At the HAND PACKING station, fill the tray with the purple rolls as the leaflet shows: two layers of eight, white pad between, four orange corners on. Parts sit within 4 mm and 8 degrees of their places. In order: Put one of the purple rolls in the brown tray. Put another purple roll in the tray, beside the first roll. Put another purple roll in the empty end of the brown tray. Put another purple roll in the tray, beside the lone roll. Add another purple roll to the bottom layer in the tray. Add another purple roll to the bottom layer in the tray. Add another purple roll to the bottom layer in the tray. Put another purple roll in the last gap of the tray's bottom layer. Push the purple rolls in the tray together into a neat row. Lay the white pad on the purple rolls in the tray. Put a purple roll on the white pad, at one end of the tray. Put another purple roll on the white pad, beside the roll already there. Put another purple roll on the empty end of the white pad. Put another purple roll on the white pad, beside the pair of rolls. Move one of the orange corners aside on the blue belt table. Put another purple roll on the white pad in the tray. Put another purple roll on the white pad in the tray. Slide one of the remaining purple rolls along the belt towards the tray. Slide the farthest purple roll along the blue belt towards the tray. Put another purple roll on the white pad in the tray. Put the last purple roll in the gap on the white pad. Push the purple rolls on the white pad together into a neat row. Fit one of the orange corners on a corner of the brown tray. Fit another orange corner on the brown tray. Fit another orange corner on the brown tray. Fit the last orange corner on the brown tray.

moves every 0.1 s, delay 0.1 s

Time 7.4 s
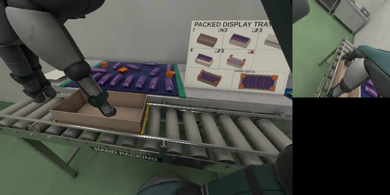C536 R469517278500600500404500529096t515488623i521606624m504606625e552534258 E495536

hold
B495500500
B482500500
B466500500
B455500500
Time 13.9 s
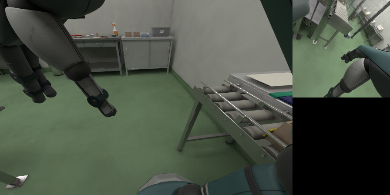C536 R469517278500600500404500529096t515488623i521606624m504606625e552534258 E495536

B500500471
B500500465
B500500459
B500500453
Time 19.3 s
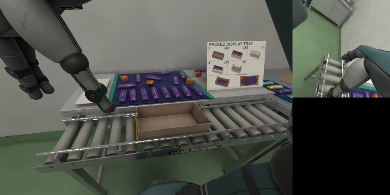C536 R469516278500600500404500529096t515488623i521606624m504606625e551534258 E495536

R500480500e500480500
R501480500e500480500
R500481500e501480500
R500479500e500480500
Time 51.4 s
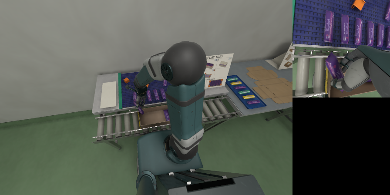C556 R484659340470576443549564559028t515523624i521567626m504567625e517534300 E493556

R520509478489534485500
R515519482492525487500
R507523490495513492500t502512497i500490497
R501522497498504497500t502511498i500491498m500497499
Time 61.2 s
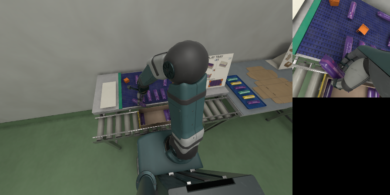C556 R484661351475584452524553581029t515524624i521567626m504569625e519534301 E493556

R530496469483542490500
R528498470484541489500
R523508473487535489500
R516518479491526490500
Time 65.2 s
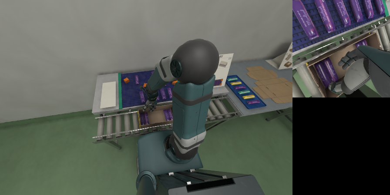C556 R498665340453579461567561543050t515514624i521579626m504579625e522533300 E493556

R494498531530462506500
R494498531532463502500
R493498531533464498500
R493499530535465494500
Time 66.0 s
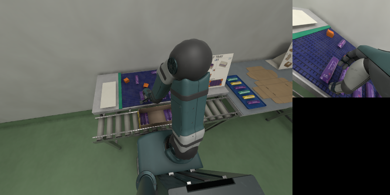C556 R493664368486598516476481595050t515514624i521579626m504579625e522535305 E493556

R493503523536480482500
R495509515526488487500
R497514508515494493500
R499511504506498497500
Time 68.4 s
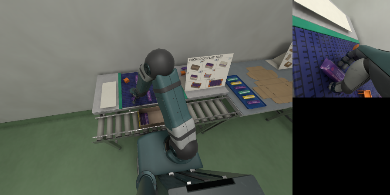C556 R472679382514598516430498572050t515514624i521579626m504579625e506549320 E493556

R503500501
hold
hold
R500500500502496498500t500505500i500495500m500495500
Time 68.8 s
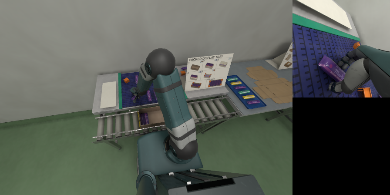C556 R474680382515598514431500573050t515514624i521579626m504579625e507549321 E493556

R500500500504492496500
R500501499505491495500t500505500i500494500m500495500
R500501499505492496500t500504500i500494500m500495500
Rt500504500i500494500m500495500
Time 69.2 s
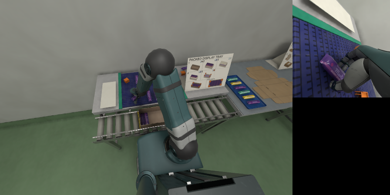C556 R474680382519596522424500565040t515519624i521573626m504574625e507549321 E493556

R500500500501499499500t500504500i500494500m500495500
Rt500504500i500494500m500495500
R500500501500500500500t500501500i500498500m500495500
Rt500499500m500495500
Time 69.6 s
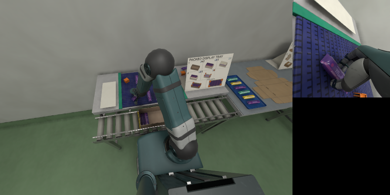C556 R474680382519595524422500563031t515521625i521568626m504568625e506549321 E493556

R500500500t500505499i500495499m500500499
Rt501512498i500492498m500499499
R500498500t501518496i500489497m500498498
R500487500t501518496i499489497m500496499
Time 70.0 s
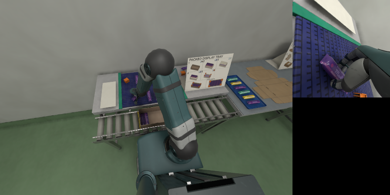C556 R473680382519595524422500563030t515522624i521566626m504568625e506549321 E493556

R501476499498502501500i499488496m500495498
R505471497490511504500
R510473496482522507500
R513481495477531509500t502517496m501495499
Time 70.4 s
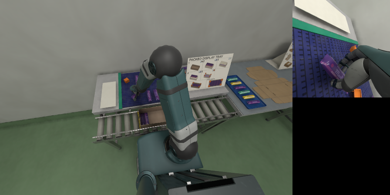C556 R475670381517598512430503572029t515523624i521566625m504567625e510544315 E493556

R515490493475536508500
R517494490475538507500
R520496485476540505500
R524497479477541503500
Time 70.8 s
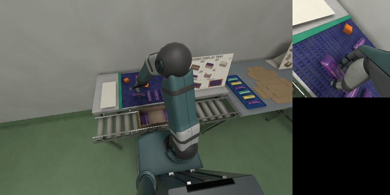C556 R481666375500596471475528593029t515523624i521566625m504567625e515540312 E493556

R527498472478542501500
R530499464479542498500
R533500458480542496500
R535500453482542494500
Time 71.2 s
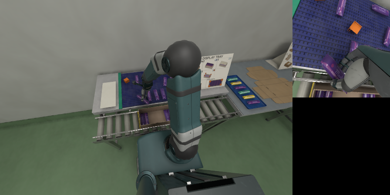C556 R491664361473583450532556576029t515523624i521566625m505567625e519538310 E493556

R535501450483541492500
R532501450484539491500
R528502454486535490500
R517509469490522493500
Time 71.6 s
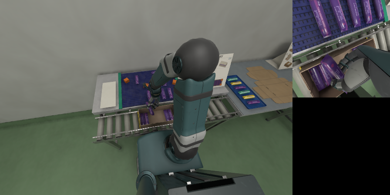C556 R506664340452575455572563528029t515523624i521566625m505567625e525534304 E493556

R506515485495509496500
R500512495498503498500
R499505499
hold
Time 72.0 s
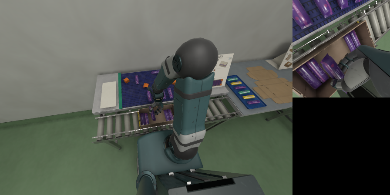C556 R509669334449575457579560512029t515523624i521566625m505567625e525535305 E493556

R499500500500499500500
R500501500t503517496i499488497
R501509499502499501500
R502518499504499501500
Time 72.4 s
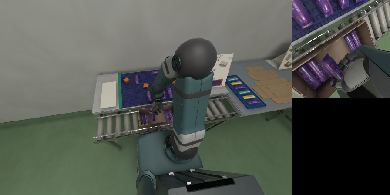C556 R509669334449575457579561513029t516523624i521566626m505567625e525535306 E493556

R501526499
R500531499
R499533500
R500531500
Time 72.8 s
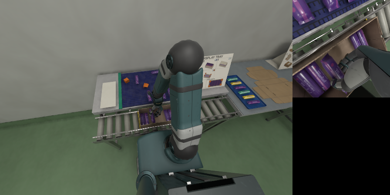C556 R509682333449575459578561515029t516523624i521566626m505567625e523540315 E493556

R500524500
R499516500
R499508499
hold
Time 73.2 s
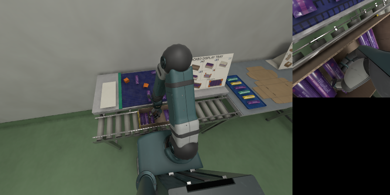C556 R509691334449575459578561515029t516523624i521566626m505567625e521547324 E493556

hold
hold
Rt501508498i500494498m500498499
R500499500500500500500t499500500i500499500m500499500
R500498500t500498500i500502500m500502500
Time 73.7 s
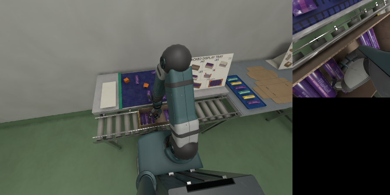C556 R509691333449576459578561515029t516522624i521566626m505567625e520548325 E493556

R498498500t500496500i500504500m500504500
R496498500500499500500t500491500i500514500m500512500
R495497499500497500500i500514499
R495497499t499496500i500508499
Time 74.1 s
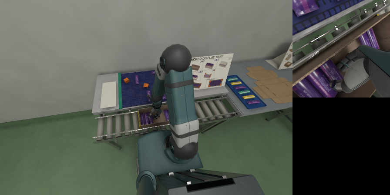C556 R508691333449576459578561516039t516518624i521572626m504572625e520547324 E493556

R496496499500498500500
R499486500
R501474501500500500500t500501500
R503464500500501500500
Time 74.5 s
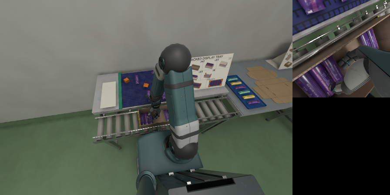C556 R506687333451576457577561518051t515514624i521580625m504579625e519545321 E493556

R504459502
R503459509501494502500
R502464518502485505500i500499500
R501478532505473508500
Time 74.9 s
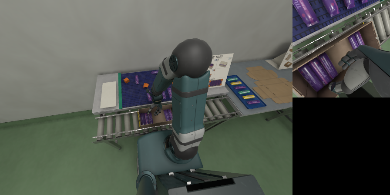C556 R507670335450575457576562521050t515514624i521580625m504579625e524535306 E493556

R500493542508463509500
R499499544513458508500
R498498541519458507500
R498497535526461504500
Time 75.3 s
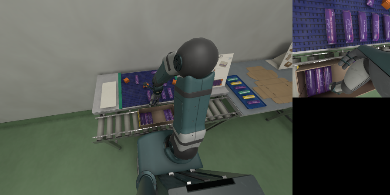C556 R508665350467577445547564561050t515514624i521579625m504579625e526535307 E493556

R498498531532464502500
R498498527536468499500
R498499524539471497500
R499500522541475494500
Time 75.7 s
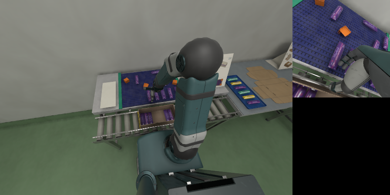C556 R508664366490595472500528596050t515514624i521579625m504580625e527534304 E493556

R499501520542478492500
R499502519542481490500
R498503516539485489500
R499509510528491492500
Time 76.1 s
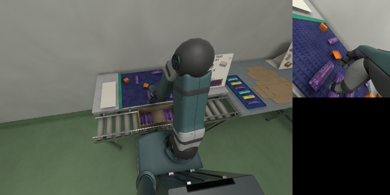C556 R508664378503595531466471590050t515514624i521579625m504580625e525538312 E493556

R500513505516496495500
R500510502
R500504500502500500500
hold
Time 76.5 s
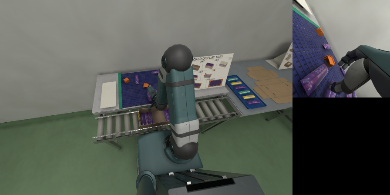C556 R508668381508582556455452576050t515514624i521579625m504580625e522549326 E493556

hold
R500511500
R499520499
R493519498500498500500
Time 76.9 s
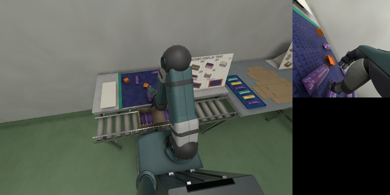C556 R508670382507582557455452575050t515514624i521579625m504580625e521551328 E493556

R487514496499496500500
R481508495496495499500
R476503497492494498500
R473502499488493496500
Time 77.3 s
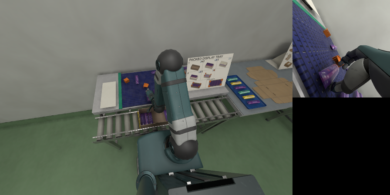C556 R503676380505583555452454574050t515514624i521579625m504580625e517556332 E493556

R472502502486494495500
R472502506485494495500
R473502508485495495500
R476502510486496495500
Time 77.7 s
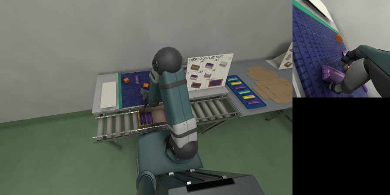C556 R491678381507592538442473577050t515514624i521579625m504580625e514550325 E493556

R481502510487497495500
R493501508490499496500
R506500507492502497500
R512501506493503498500
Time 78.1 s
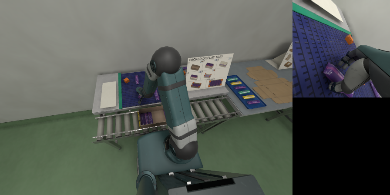C556 R485679384513597521438492578050t515514624i521579625m504580625e512548322 E493556

R512501505495503498500
R507500503497502499500
R503500501
hold
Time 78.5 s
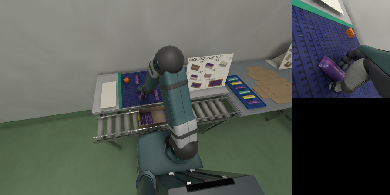C556 R489679386516598512441500581050t515514624i521579625m504580625e514548323 E493556

hold
R500500500502496497500t500505500i500495500m500495500
R500500500503493496500
R500500500502495497500t500505500m500495500
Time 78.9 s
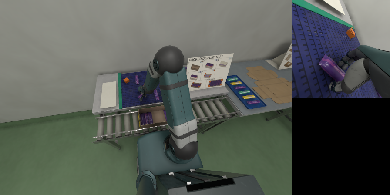C556 R489679386518597515438500578046t515516624i521577625m504577625e514548323 E493556

Rt500504500i500496500m500495500
Rt500504500i500496500m500495500
Rt500504500i500496500m500495500
Rt500504500i500496500m500495500
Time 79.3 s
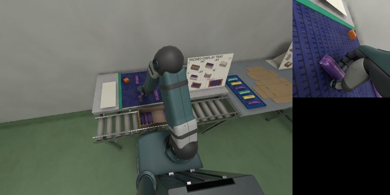C556 R489679386520597516436500576035t515521624i521572625m505571625e514548323 E493556

Rt500504500i500496500m500495500
Rt500499500m499500500
Rt500502499i500501500m500499499
Rt500508499i500498500m500497499
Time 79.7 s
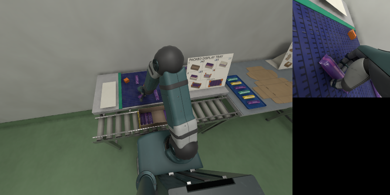C556 R489679386520597516436500576032t515521625i521568625m504569626e514548323 E493556

R500498499t501515497i500494499m500495499
R500486499t501517496i500490498m500494498
R502474498498502501500
R508471490489512504500i499489497m500492497
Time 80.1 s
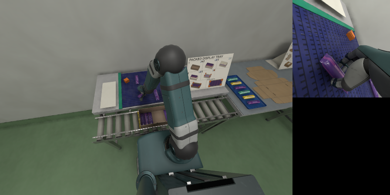C556 R489675386520597516436500577029t516525624i521569625m504569626e515546321 E493556

R515475480478523506500
R519483474472531506500
R521491471470536505500
R523495468471541503500
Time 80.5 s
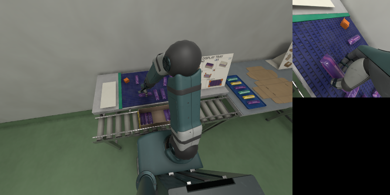C556 R495666375510597478466524591029t516524624i520568625m504568625e520539312 E493556

R525496466473543501500
R526497463477545500500
R527498461481546498500
R527499458485547497500
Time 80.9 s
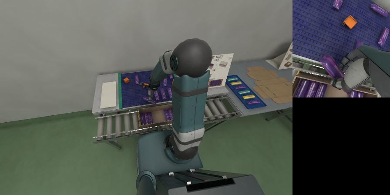C556 R504664358480583447523556579029t516524624i520568625m504568625e524536309 E493556

R527500456489549497500t500516496m501493498
R526500456491547496500
R522502459493543495500
R514509472495530496500
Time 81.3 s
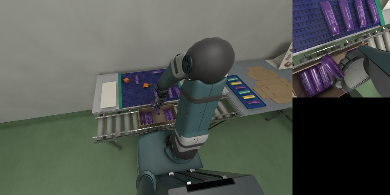C556 R515664341450577461569563535029t516524624i520568625m504568625e530532300 E493556

R505516486497514498500
R500512495499505499500
R499504499
hold
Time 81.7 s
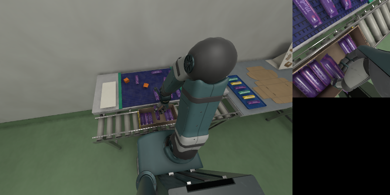C556 R517669335445577470576562518029t515524624i520568625m504568625e531532300 E493556

hold
R500510500497498500500
R500520500496497500500
R500527501
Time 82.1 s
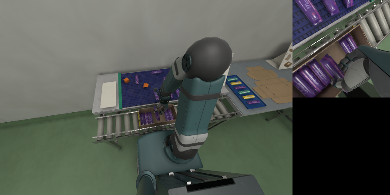C556 R517671335445577466576562518029t515524624i520568625m504568625e530533303 E493556

R500531501
R500532499500500500500
R499530499
R499524500
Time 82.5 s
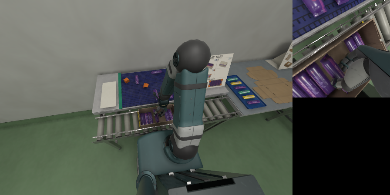C556 R518685335446576465576563518029t515524624i520568625m504568625e529541317 E493556

R499517500
R500509500
hold
hold
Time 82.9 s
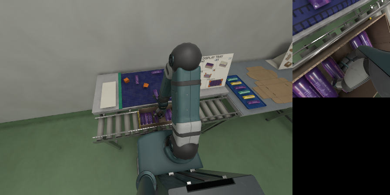C556 R517691335446576465576563518029t515524624i520568625m504568625e528547325 E493556

hold
R499499500t499508498i500495499m500496499
R499498500t501500500i500499500m500499500
Rt500498500i500502500m500502500
R499498499500499500500t500496500i500504500m500504500
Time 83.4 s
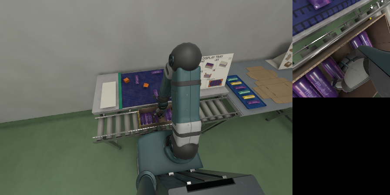C556 R517691335446576465576563518030t515523624i521568625m504569626e528546324 E493556

R497497499t500491500i500510500m500511500
R495497499500498500500i500510500
R495497499500498500500t500495500i500507500
R496496500500498500500i500502500
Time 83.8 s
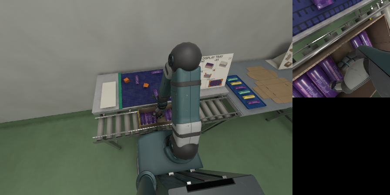C556 R516690335446576464576562519046t516516624i521577625m504578626e527546323 E493556

R499487500
R502476500500500500500
R503466500500501500500
R503461501
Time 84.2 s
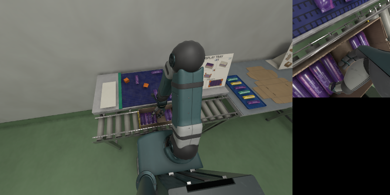C556 R515684334447576463575563521050t515514624i521579625m504580626e527541317 E493556

R504459505502497501500
R505462512505491502500
R506476526511480504500
R506490538516470504500
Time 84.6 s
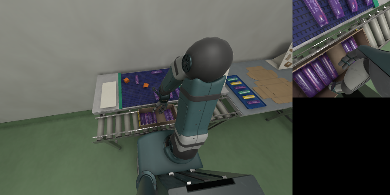C556 R516667337447577464573563527050t515514624i521579625m504580626e531532300 E493556

R506497542520465501500
R506498541523464498500
R505498538527465495500
R504498535530466492500
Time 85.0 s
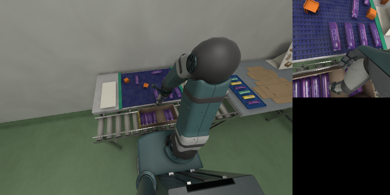C556 R520664354464586465546549574050t515514624i521579625m504580626e532532300 E493556

R504499532532469489500
R504500530533472486500
R504501528534475484500
R503501526536478482500
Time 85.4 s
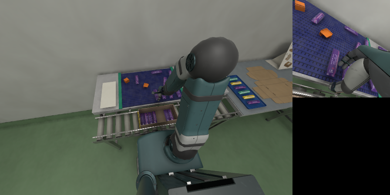C556 R523664370490599497507504600050t515514624i521579625m504580626e532533303 E493556

R503502525535482481500
R503504522531486481500
R502510514522491486500
R500514507512496493500
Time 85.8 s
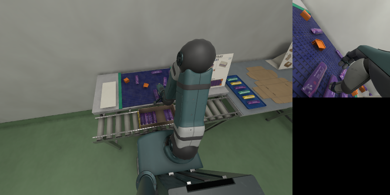C556 R525664383512588545473459587050t515514624i521579625m504580626e531542319 E493556

R500510502
R500503500502500500500
R500500499501500500500
hold
